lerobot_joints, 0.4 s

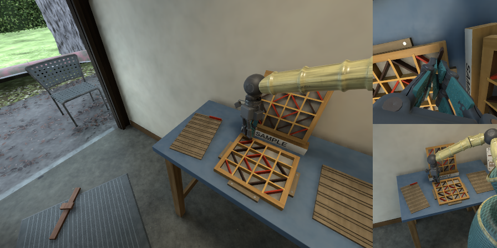R joints 122 34 47 100 114 73 18, 772 -237 71, -11 -7 -99, 53 -85 0, 5. Torso joints 593. Base. Camera 172 -46 608, 76 13 -64, 14 -99 -4
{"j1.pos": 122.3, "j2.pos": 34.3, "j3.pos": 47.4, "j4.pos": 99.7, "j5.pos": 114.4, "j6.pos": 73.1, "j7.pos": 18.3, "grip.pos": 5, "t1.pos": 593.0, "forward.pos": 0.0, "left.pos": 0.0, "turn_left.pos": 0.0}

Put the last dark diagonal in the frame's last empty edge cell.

{"j1.pos": 127.7, "j2.pos": 43.6, "j3.pos": 42.6, "j4.pos": 108.5, "j5.pos": 112.1, "j6.pos": 72.2, "j7.pos": 28.5, "grip.pos": 0, "t1.pos": 593.0, "forward.pos": 0.0, "left.pos": 0.0, "turn_left.pos": 0.0}
